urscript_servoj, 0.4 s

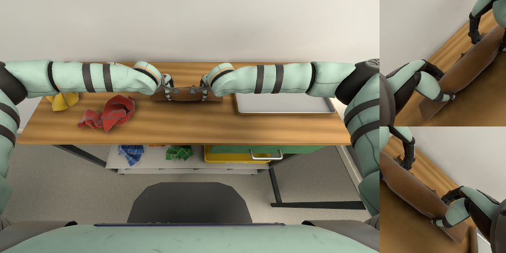R joints 79 45 -83 105 60 -77 115, 530 -55 884, 2 14 -99, 100 1 2, 38, tips 13 14 105, 19 65 105, 4 65 105. L joints 80 50 -85 106 58 -68 108, 533 77 885, 2 -14 -99, -100 10 -3, 39, tips 13 -11 105, 16 -62 105, 3 -62 106. Torso joints 248. Base. Head 0 55. Camera 128 0 1354, 47 0 -88, 0 -100 0
servoj([1.3833, 0.7771, -1.4440, 1.8359, 1.0491, -1.3446, 2.0125]) # right
rq_move(134) # right
set_thumb([0.013, 0.014, 0.105]) # right
set_index([0.019, 0.065, 0.105]) # right
set_middle([0.004, 0.065, 0.105]) # right
servoj([1.3917, 0.8647, -1.4766, 1.8567, 1.0192, -1.1935, 1.8775]) # left
rq_move(132) # left
set_thumb([0.013, -0.011, 0.105]) # left
set_index([0.016, -0.062, 0.105]) # left
set_middle([0.003, -0.062, 0.106]) # left
set_torso([0.248])
set_base([0.000, 0.000, 0.0000])
set_head([-0.0016, 0.9596])

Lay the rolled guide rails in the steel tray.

servoj([1.3944, 0.8010, -1.4362, 1.8701, 1.0699, -1.3621, 2.0194]) # right
rq_move(180) # right
set_thumb([0.017, 0.053, 0.090]) # right
set_index([0.017, 0.038, 0.097]) # right
set_middle([0.004, 0.049, 0.101]) # right
servoj([1.4088, 0.8711, -1.4702, 1.8793, 1.0452, -1.2197, 1.8916]) # left
rq_move(179) # left
set_thumb([0.016, -0.051, 0.091]) # left
set_index([0.017, -0.037, 0.096]) # left
set_middle([0.004, -0.044, 0.100]) # left
set_head([-0.0045, 0.9596])
